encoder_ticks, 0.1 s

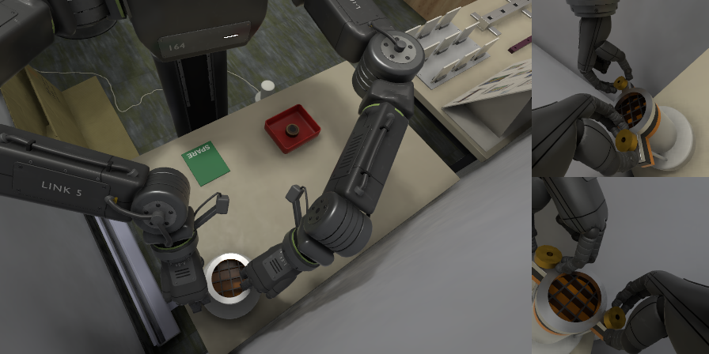R joints 107 41 -117 106 60 -62 83, 575 -164 170, -1 0 -100, 99 -12 -1, 25, tips 12 20 104, 20 59 106, 5 57 106, -9 36 47, -18 35 43. L joints 89 12 -93 62 111 -56 -38, 596 -54 170, 0 1 -100, -18 98 1, 25, tips 13 -20 105, 20 -58 105, 5 -58 106, -8 -36 47, -18 -35 43. Torso joints 717. Base. Camera 640 -124 722, -35 24 -90, 38 92 10
3264,2512,718,3250,2729,1339,2994,25,12,20,104,20,59,106,5,57,106,-9,36,47,-18,35,43,3056,2184,989,2749,3316,1416,1621,25,13,-20,105,20,-58,105,5,-58,106,-8,-36,47,-18,-35,43,717,0,0,2048

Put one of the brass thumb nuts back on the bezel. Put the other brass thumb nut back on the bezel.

3262,2583,715,3217,2897,1568,2496,32,13,18,104,20,62,105,5,64,105,-9,36,50,-17,33,47,3162,2219,826,2939,3066,1582,2260,32,13,-18,105,20,-61,105,5,-62,106,-8,-34,52,-18,-34,46,717,0,0,2048
